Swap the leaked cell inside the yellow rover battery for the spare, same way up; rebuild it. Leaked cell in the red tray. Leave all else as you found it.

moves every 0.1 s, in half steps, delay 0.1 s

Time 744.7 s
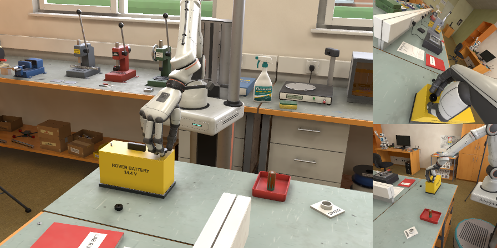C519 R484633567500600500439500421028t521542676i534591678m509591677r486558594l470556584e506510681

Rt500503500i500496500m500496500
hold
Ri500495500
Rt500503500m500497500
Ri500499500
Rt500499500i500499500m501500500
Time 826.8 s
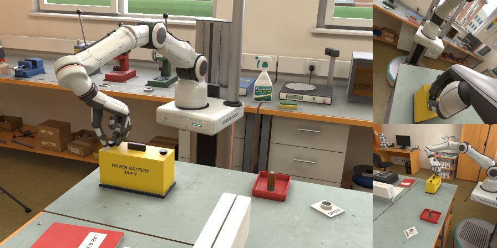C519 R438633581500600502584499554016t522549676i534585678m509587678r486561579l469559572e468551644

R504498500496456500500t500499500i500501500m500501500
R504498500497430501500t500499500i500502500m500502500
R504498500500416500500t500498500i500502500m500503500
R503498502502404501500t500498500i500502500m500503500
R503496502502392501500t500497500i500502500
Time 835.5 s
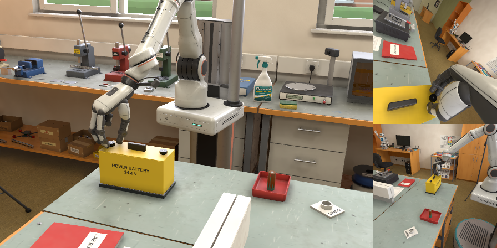C519 R440633582500600499417499445029t521541677i534591678m509592678r486558594l470556584e497510683

Rt500504500i500498501m500496500
Rt500505500i500497501m500494500
Rt500505500i500496500m500494500
R500498504t500505500i500494500m500499499
Rt501510497i499494498m499494497r500500498l500500499
Rt502521492i498490496m499488494r500500496l501500496
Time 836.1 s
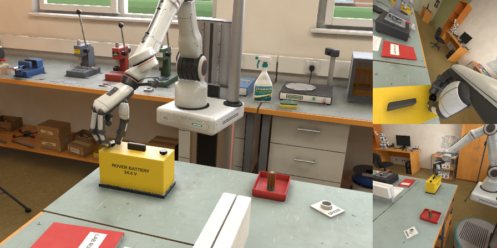C519 R439633582499600499417499445018t522548677i534586678m509588678r486558593l470556584e497510684

Rt502519493
Rt501517495m499489496r500500496l501501496
Rt502524491i498487496m499486494r500500496l501501496
Rt503531488i498484495m499483493r499500496
Rt504534486i497483494m500482492r499501496l500501497
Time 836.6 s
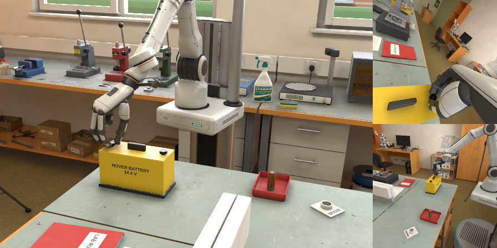C519 R440633582499600499417499445014t521550675i534584677m508586677r486557587l470557578e497510683

Rt504532487r500501496l500501497
Rt503530488i497486495m499483493r500501496l500501497
Rt503527490i498487496m499485494r500501496l500501497
Rt503524491i498488496m499486494
R500496504500504500500t502522492i498490496m500487495r499502498l500501498
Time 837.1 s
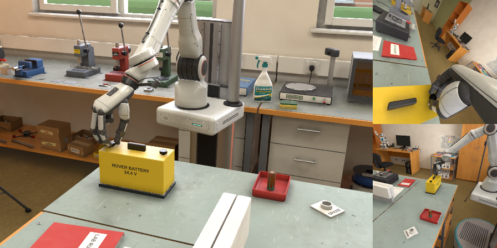C519 R439633582499600499417499445013t521550676i534584677m508586678r486559581l469558573e497510683

R501498503500506500500t502519494i498491497m500488496
R501498503500508500500t502517494i498492497m500489496r499502499l500501499
R501498503500508500500t502516495m500489496r500502499
R501498503501508498500t502515495i498493498m500490496
R500498504501512498500
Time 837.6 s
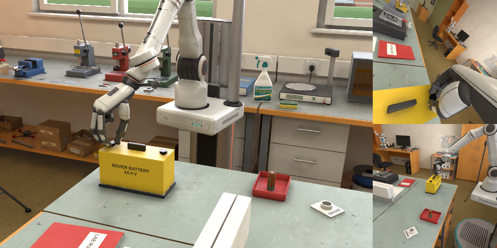C519 R439633582500600499413499450014t521550676i534584677m509586678r486561579l469560572e498510682

R501498503500524500500
R501498503500536500500t502514496
R501498503500534500500t501511497i498494498m499492497
R501498503500528500500t502513496m499491496
R501498503500526500500t502512496m499492496
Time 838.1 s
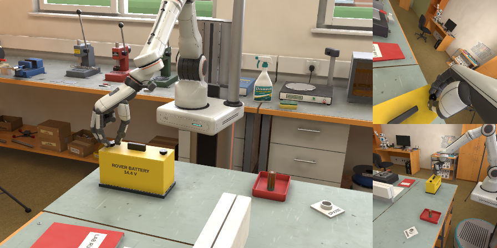C519 R439633581499600499403499475015t521549676i534585678m509586678r486561579l469560572e498512678

R501500503503526499500t502510497i499495498m500493497
R501498503503524499500t502512497i499494498m500491497
R500498504500528500500t502517495i498492497m500489496
R500498504500548500500t503520493i498490497m499487495
R501500503501562498500m499488495
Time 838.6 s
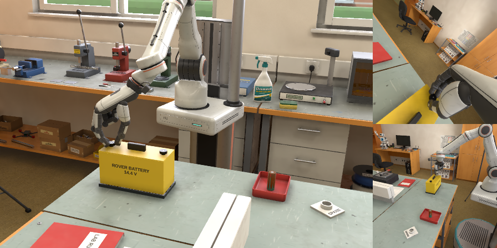C519 R439633581499600499400499505014t521550676i534585678m509586678r486561579l469560572e498515671

R501500503503550499500t502518494i498491497m499489495
R501500503503532499500t502516495
R500500504500526500500i498492497
R501498505500526500500t503515495
R501500505501524498500m500490496
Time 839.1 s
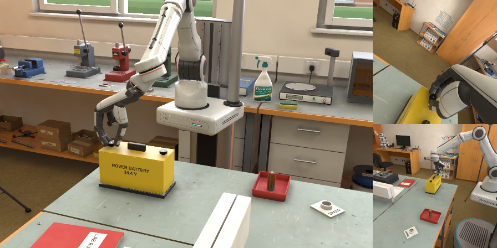C519 R439633581499600499408499540014t521550676i534585678m508586678r486561579l469560572e496520662

R500500504501524498500
R501498503500496500500
hold
hold
hold
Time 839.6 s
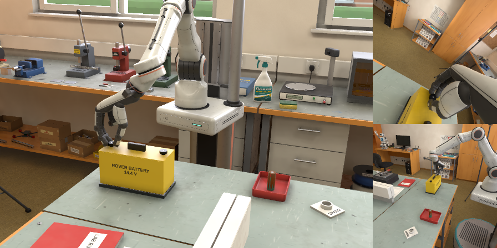C519 R439633581499600500409499542014t522550676i534585677m509586678r486561579l469560572e496521661

hold
R501498503500510500500t501518494i497490497m500489495
R501498503500522500500t501519494
R501498503500526500500
R501498503500526500500t503519494m499488495
R501498503498526499500
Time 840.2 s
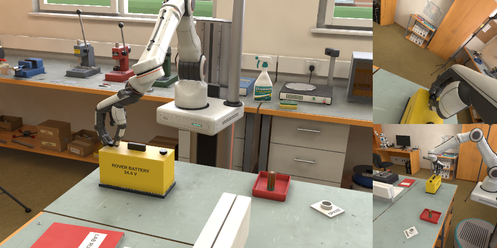C519 R439633581498600500417498555014t520550676i534585678m509587678r486561579l469560572e495524657

R500498504499526497500t504517494
R500498504501526498500
R501498503500496500500
hold
hold
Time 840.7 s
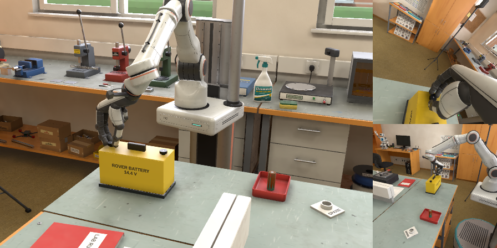C519 R439633581498600500423499564014t521550676i533585678m508586678r486561579l469560572e494525655

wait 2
Rt502513497i499493498m500492497
Rt501504499i500498499m500497499
Rt500499500i500501500m500501500
Rt500499500i499501500m500501500
Rt500498500i499502500m500502500
Rt500498500i499502500
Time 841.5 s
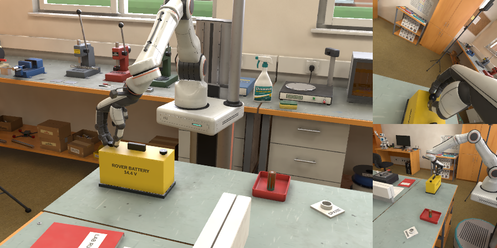C519 R439633581498600500423499564019t521548676i534587678m508588678r486561579l469560572e494525655

Rt500494500i500505500m500505500r500499502l500499502
Rt500494500i500506499m500506499r500500505
Rt500494500i500506499r500499506l501497507
Ri500503500m500502499r500495507l502496506
Ri500500501m500500501r500496506l501498507
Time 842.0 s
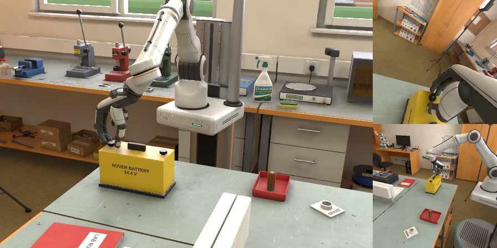C519 R439633581498600500423499564033t521540676i533595677m508594677r486559586l469556578e494525655

R499494502m500499501r500498506l501499506
R499490502r500501505l500501504
R499484502r500500503l501500503
R500480504t501500501r500500502
R500474504
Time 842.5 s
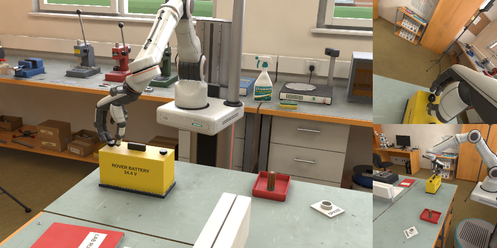C519 R439630581498600499423499564033t521540676i533594678m508594678r486557593l470555585e494525656

R499472502
R499480502
hold
hold
hold
R501484505500494500500t500495500i500505500m500505500
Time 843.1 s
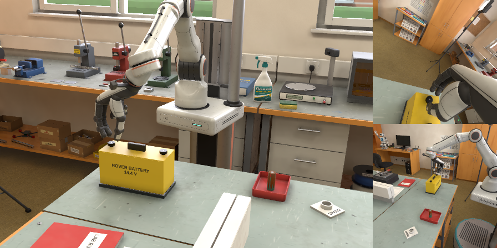C519 R439626581498600499423499564033t522540677i533594678m508594678r486557594l470555585e495524657

R506468510500484500500t500489500i500510500m500510500
R515462525500464500500t500487500i500513500m500513500
R522466541500444500500i500509500
R525466548500434500500
R526468546500434500500
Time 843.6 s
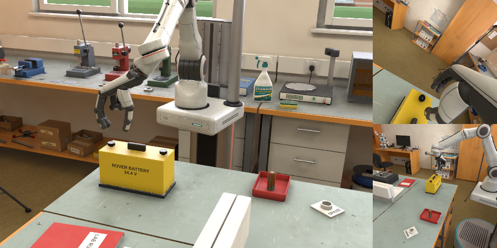C519 R444618588499600499404499529059t521526677i533607678m509607678r486557594l470555585e500512676

R523472539501442498500
R519476535501452498500
R514482527500464500500
R509486520500474500500
R506490513501484498500
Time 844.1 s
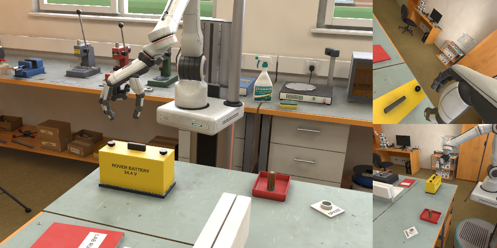C519 R449613596499600500401499486060t521526677i533607678m509607678r486557594l470555585e505506697

R504494509498490499500
R501496505498494499500
hold
hold
hold
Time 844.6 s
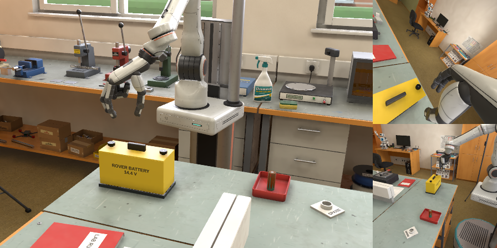C519 R449612597500600500402500481060t521526677i533607678m509607678r486557594l470555585e505506700

hold
hold
hold
hold
hold
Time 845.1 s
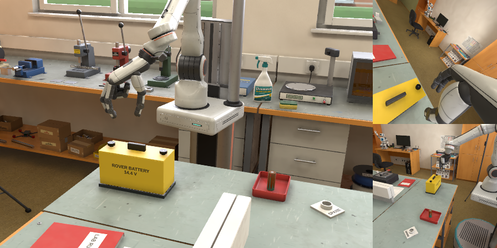C519 R449612597500600500402500482060t521526677i533607678m509607678r486557594l470555585e505506700

hold
hold
hold
hold
hold
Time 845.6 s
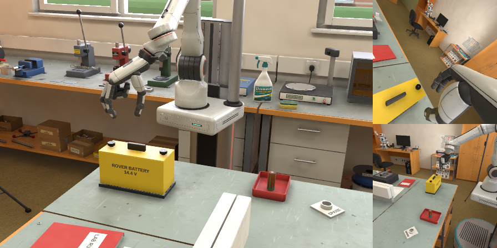C519 R449612597500600500402500482060t521526677i533607678m509607678r486557594l470555585e505506700

done
